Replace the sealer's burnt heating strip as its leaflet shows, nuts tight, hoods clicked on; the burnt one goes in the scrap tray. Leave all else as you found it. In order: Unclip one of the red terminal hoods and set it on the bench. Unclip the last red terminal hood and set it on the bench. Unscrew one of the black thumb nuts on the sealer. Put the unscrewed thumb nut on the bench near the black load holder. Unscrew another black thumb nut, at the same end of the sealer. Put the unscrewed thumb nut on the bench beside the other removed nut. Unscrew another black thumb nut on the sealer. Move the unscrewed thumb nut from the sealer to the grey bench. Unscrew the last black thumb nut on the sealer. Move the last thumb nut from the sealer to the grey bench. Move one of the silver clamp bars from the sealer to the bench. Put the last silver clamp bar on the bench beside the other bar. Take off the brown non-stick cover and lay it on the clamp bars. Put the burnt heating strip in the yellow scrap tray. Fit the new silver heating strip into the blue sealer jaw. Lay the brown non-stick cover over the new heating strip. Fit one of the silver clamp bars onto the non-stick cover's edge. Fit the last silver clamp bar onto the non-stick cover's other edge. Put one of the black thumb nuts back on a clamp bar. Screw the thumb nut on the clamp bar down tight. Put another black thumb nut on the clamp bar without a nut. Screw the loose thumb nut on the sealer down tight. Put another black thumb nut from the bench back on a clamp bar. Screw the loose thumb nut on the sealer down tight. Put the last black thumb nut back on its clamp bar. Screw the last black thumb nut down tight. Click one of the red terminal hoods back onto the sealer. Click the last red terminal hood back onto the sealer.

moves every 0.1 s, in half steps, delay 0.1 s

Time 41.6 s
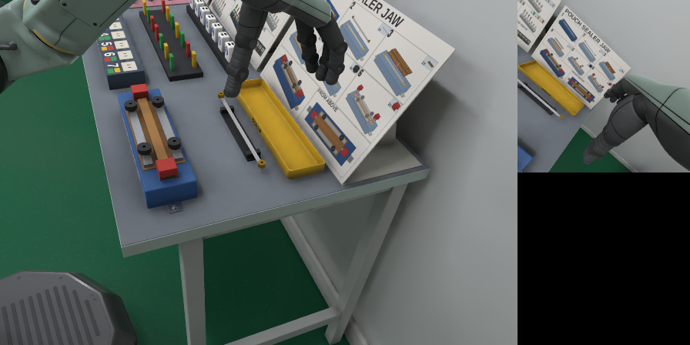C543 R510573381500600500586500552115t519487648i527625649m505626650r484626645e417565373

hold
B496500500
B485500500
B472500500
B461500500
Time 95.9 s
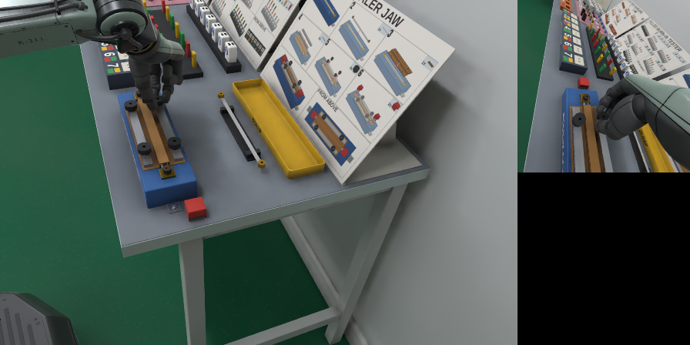C543 R455619432501600499516501599014t520540648i531573649m508575650r486551568e373560370

R506498501501420502500
R506500501501418502500
R507498503498420501500
R505498504498420501500
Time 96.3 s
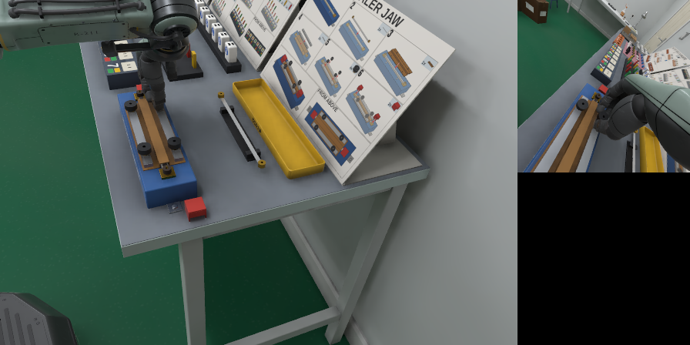C543 R455619432500600500457500590014t520540648i531573649m508575650r486551568e391552376

R505498504501424502500t497515495
R504498502501430502500
R502498503500438500500
R502498503500444500500
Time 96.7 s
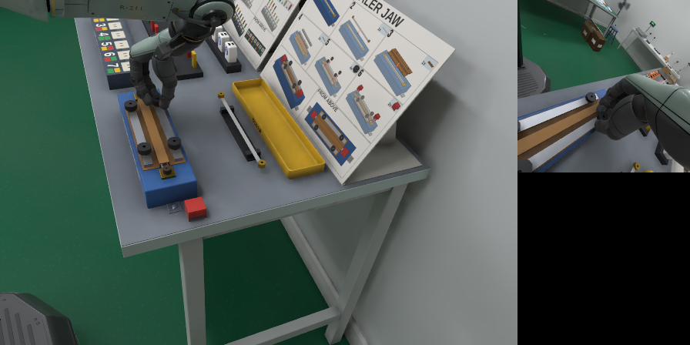C543 R456619432500600500415500553014t520541648i531573649m508575650r486551568e408539386

R502498503500450500500t498511497i499495499m500494498
R501498504498468501500t499504499i500498500m500498499
R501498504498484501500t500499500i500501500m500501500
hold
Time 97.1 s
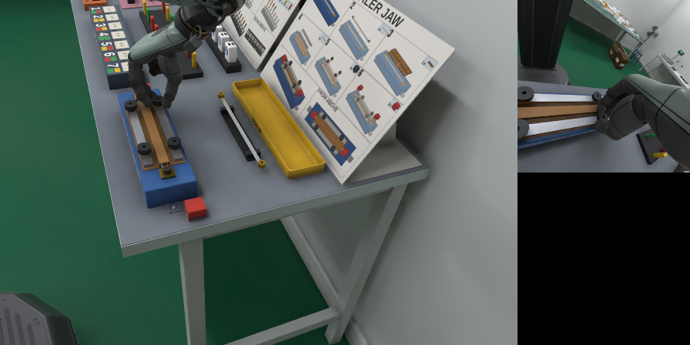C543 R456619432500600500403500526016t520540648i531574650m508575650r486551568e417527394

Rt499499500i500501500m500501500
Ri500501500m500501500
Rt500498500i500503500m500503500
hold
R500500500500504500500m500501500
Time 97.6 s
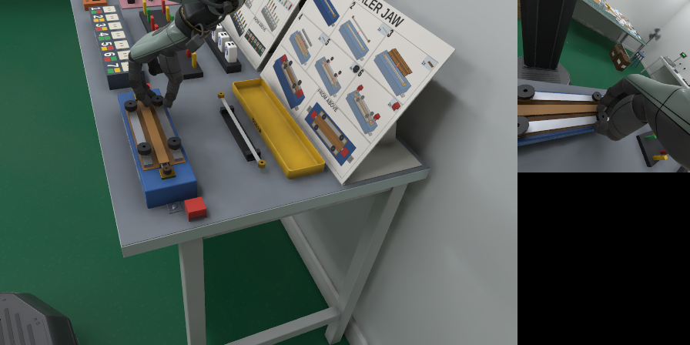C543 R456619433500600500403500524020t520538649i531576650m508577650r486551568e418525395

R500500500500520500500r500500501
R499500498500538500500t500498500r500499503
R498500497500546500500r500498505
R498500497502552499500r500499506
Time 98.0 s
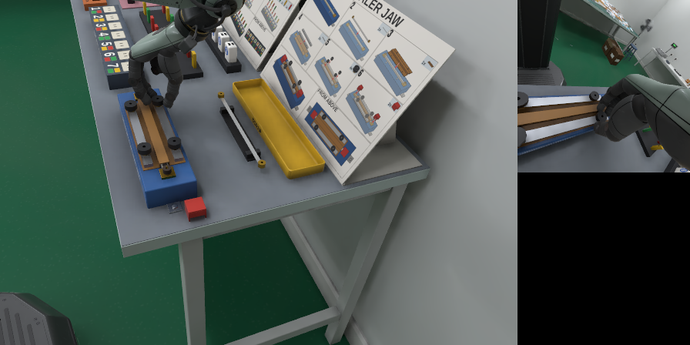C543 R456619433500600500408500539023t520536648i531578649m508579650r486551569e414531391

R499500498502562499500t500499500r500499506
R497502499500572500500r500499506
R497502499500578500500t500499500i499501500r500499505
R497502499502582499500
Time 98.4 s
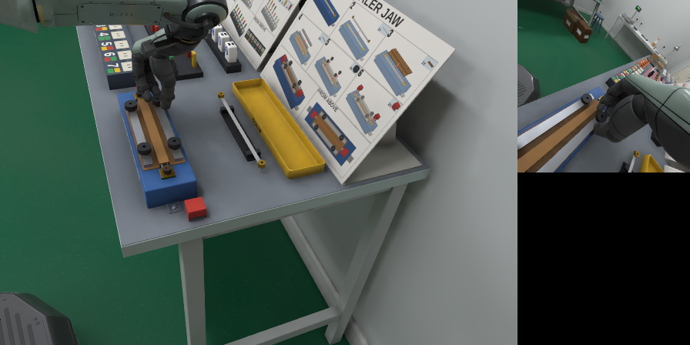C543 R456619432500600499436500577025t520534648i531578649m508578650r487549576e401545381

R497500499502582499500
R497502499502580499500
R497502499501580497500
R497502499499576498500
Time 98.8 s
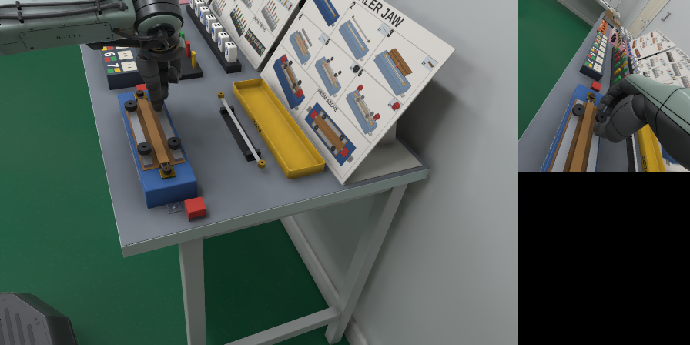C543 R455619432499600500493500600026t520534648i530579649m508578650r486549579e383556373

R498500501502570499500
R500500500502566499500
R498502501499562498500
R499502503499558498500
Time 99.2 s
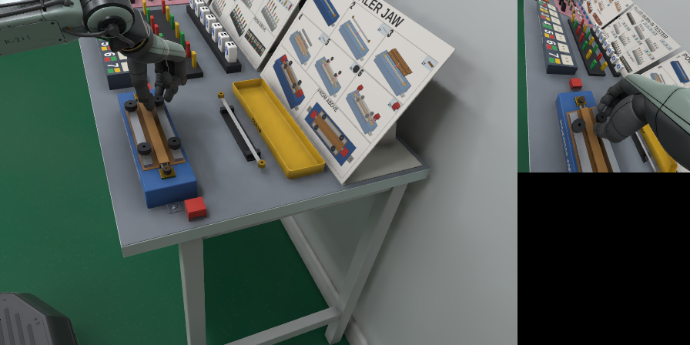C543 R455619432499600500546500589026t520534648i530579649m508578650r486549579e367561369

R499500503501554497500
R500500500501552497500
R500500500499550498500
R498500501499550498500
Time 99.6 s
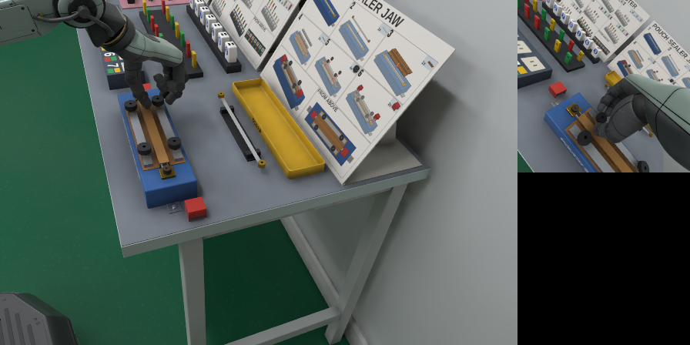C543 R455619433500600501579500561026t520534648i530579649m508578650r486549579e360562367

R499502503499550498500
R499502503498550501500
R499500503498552501500
R501500502499556498500
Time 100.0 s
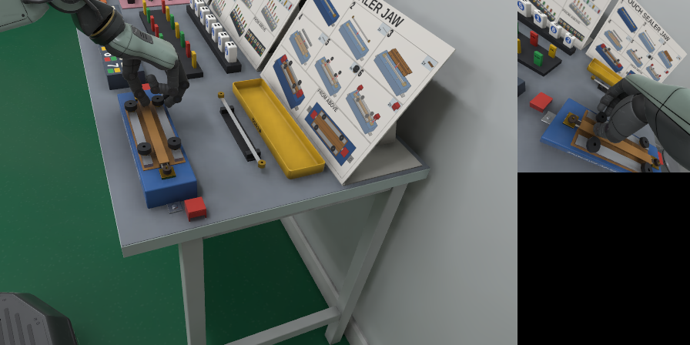C543 R455619433500600501597500526026t520534648i530579649m508578650r486549579e358562369

R501500502499560498500
R499500503498564501500
R499500503498568501500
R501500502498572501500
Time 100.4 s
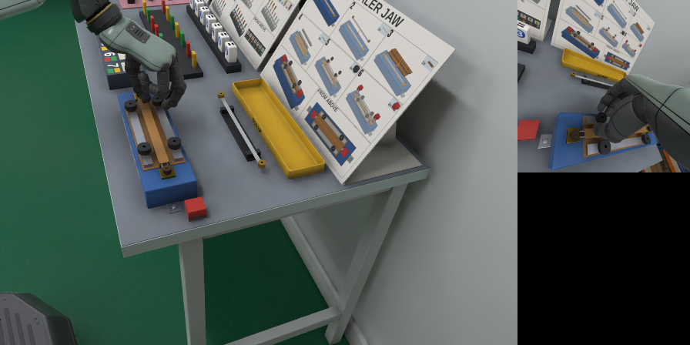C543 R455619433500600501598500480026t520534648i530579649m508578650r486549579e362561375

R502500503498576501500
R502500503498578501500
R501500502499580503500
R501500502499580503500
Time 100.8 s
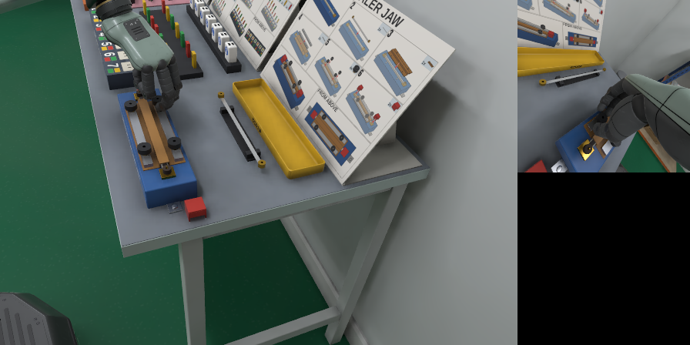C543 R455619433501600501571500429026t520534648i530579649m508578650r486549579e372556388

R503500501499580503500
R502500499499578503500t500502500i500499500m501497500
R502498499499574503500t500505500i500497500m501495500
R502498499499564503500
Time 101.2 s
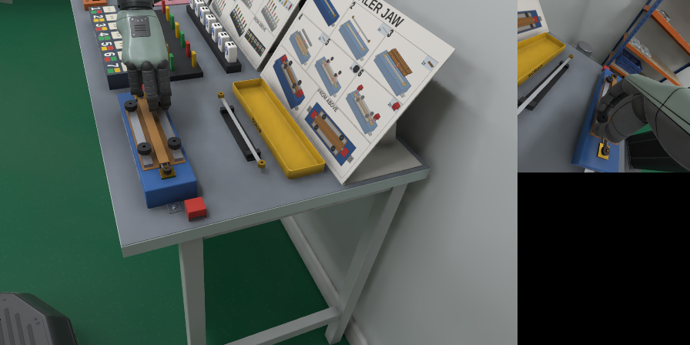C543 R456619433501600500517500401025t520534648i530579649m508578650r486549579e387545402

R500498500501538504500i500497500m500500499
R498498501t500499500i500501500m499498499
R498498501501502502500t501513496i499495498m499490496r500500499
Rt503526490i499489496m499484494r500500496
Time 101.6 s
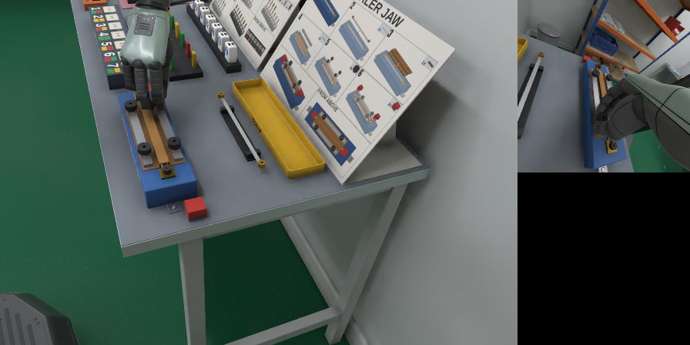C543 R456619433500600500486500401020t520537649i530576650m508577650r486549579e396537408

Rt504535486i498484495m499482492
R500498500500492500500t502526490i499489497m499486494r500500496
R500498500500466500500t502522492i499491497m499488495r500500497
R499500498500442500500t501518494i499493498m500489496r500500497
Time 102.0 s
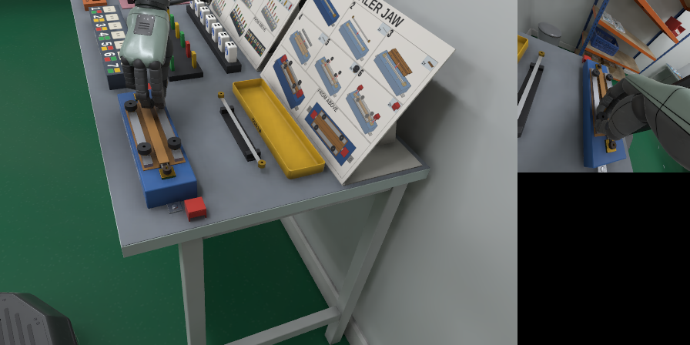C543 R456619434500600500488500401013t520541648i531573649m508573649r487549575e395538407

R499500498500428500500t501517494m500490496r500501497
R499500498500422500500t500518494r500501497
R499500498500420500500m500489495r500501497
R499500498501420497500
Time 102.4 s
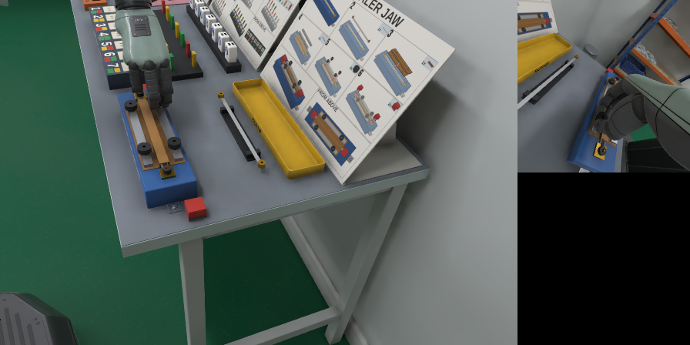C543 R455619434499600500540500408013t521541648i531573649m507573650r486550571e382550398

R499500498501420497500t499517494i499494498m500491496r500501497
R499500498502420499500t499516494i499495498
R501500497502424499500t499515495m500492497r500501498
R501500497502426499500r500501499
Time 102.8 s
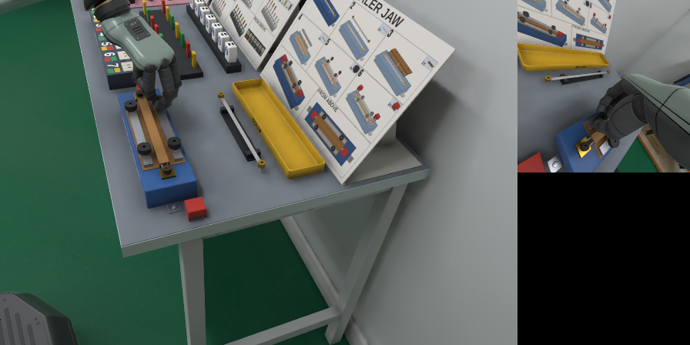C543 R455619433499600500586500449014t521540648i531573649m508573649r486551568e368559383

R501500497502432499500t499518494i499494498m500491496
R501500497502436499500t499519493i499493498m500490496
R502500499502440499500t499520493i498492498m500489495
R502500499502444499500
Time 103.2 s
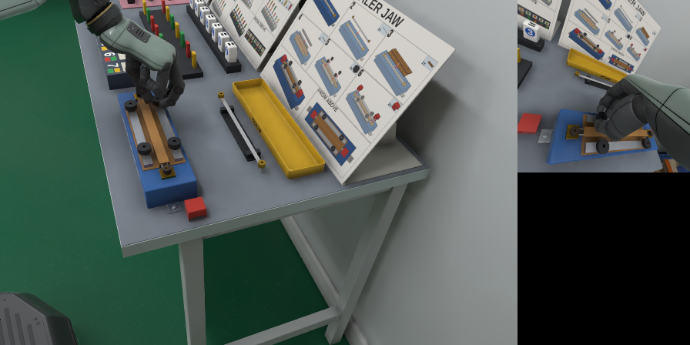C543 R455619433500600499600500500014t521540648i531573649m508573650r486552567e360562372

R502500499503446501500
R502500499503448501500
R502500499501450502500t499518494i499493498m499490496
R502500499501452502500
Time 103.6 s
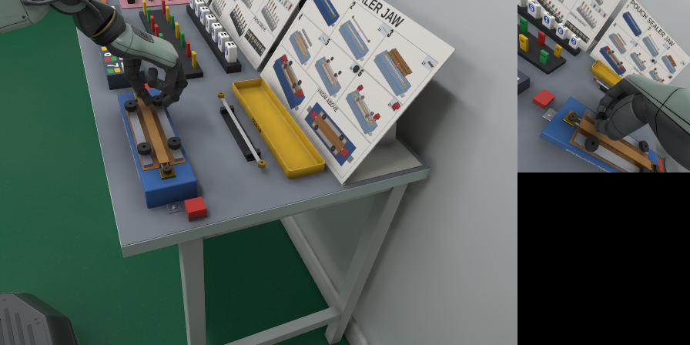C543 R455619433500600500591500542014t521540648i530573649m508573650r486552567e358563368

R502500499501450502500t498517494
R502500499501448502500
R502500499501446502500t498516495m500491496
R502500499501444502500i499494498
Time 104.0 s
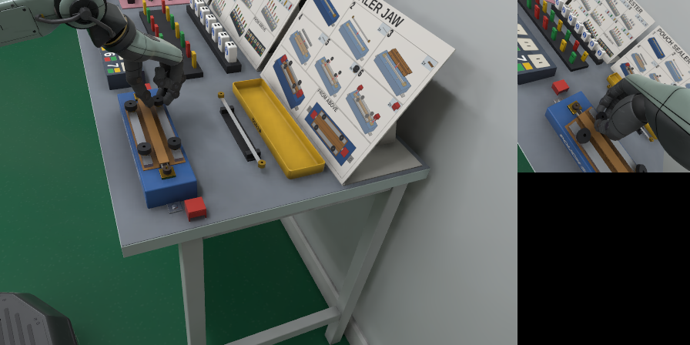C543 R455619432501600499568500573014t521541648i530574649m508573650r486552567e361562368

R503500501501440502500t498515495
R503500501501436502500
R504500499501432504500
R504500499501426504500
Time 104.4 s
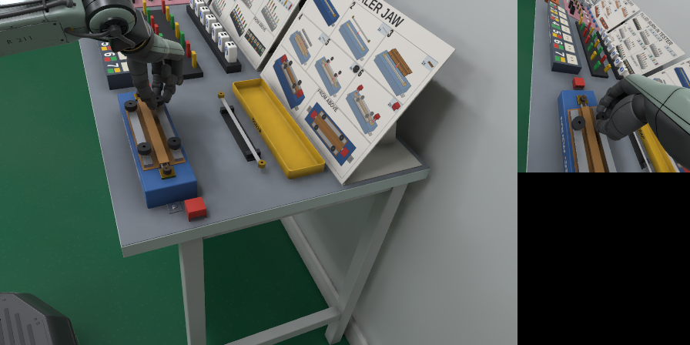C543 R455619432502600500528500596014t520540648i531573649m508573650r486552567e371560370

R503500501499422503500
R503500501499420503500
R503500501499418503500
R503500501499416503500
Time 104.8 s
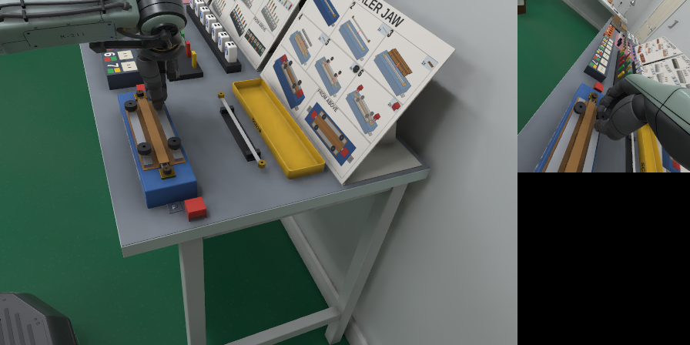C543 R455619432501600500469500595014t521540648i531574649m508573650r486552567e389553375

R503500501498422504500
R503500501498426504500
R501500502499434503500t498516495i499493498m500490496
R501500502498442501500
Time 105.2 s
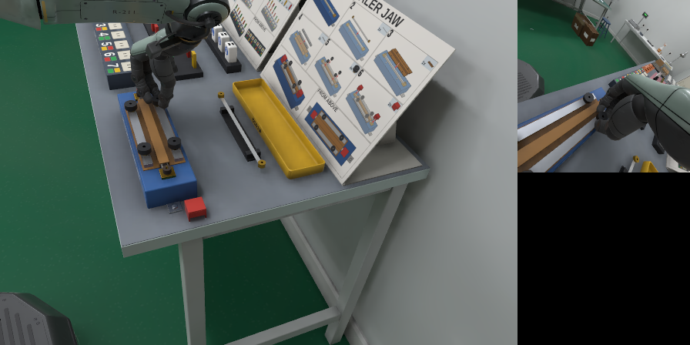C543 R456619432501600500420500560014t521541648i531574649m508574649r486552567e407540385

R501500502498448501500t498514496i499494498m500491497
R501500502498464501500t499505499i499498500m500497499
R500500500498484501500t500499500i500501500m499500500
R500500500498496501500m500501500
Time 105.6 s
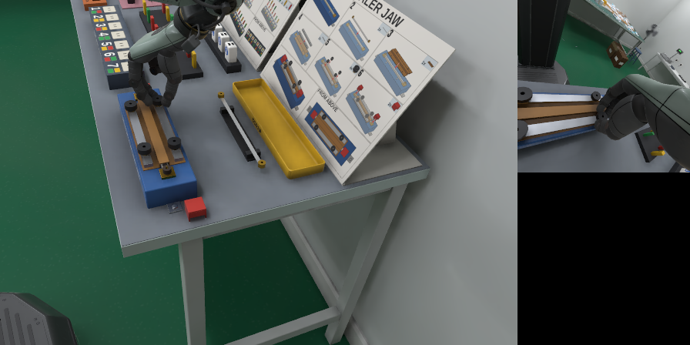C543 R456619433501600501404500526014t521541648i531574649m508574650r486552567e416528394

Rt500499500i500501500
R500500500498500501500t500499500m500501500
Rt500498500i500502500m500502500
Rt500498500
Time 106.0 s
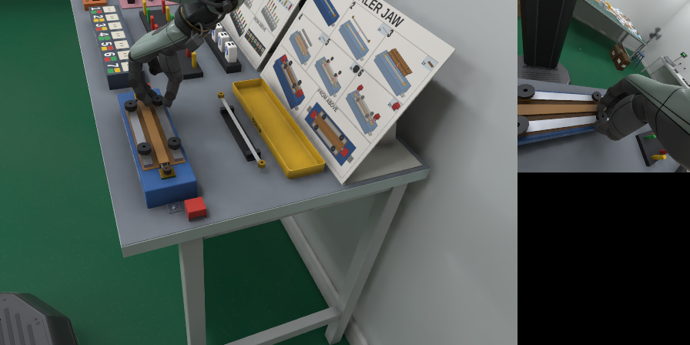C543 R456619433500600500403500524018t521539648i531576649m508576650r486552567e417526395

R497500499500502500500i499502499m500502499
R497500499500520500500
R499500498500538500500t500498500i500501500m500501500r500499502
R499498498500546500500t499497500r500499506
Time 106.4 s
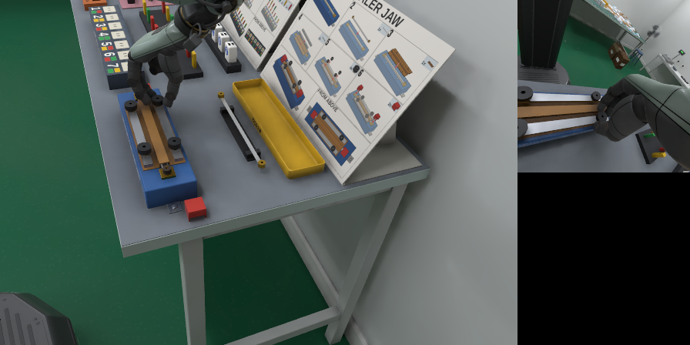C543 R456619433500600500405500530021t521537648i530578649m507578649r486552567e415529393

R499498498501554502500i500500501r500499506
R499500498501564502500m501500500r500499506
R497502499502572499500r500499506
R496502498502578499500r500499505
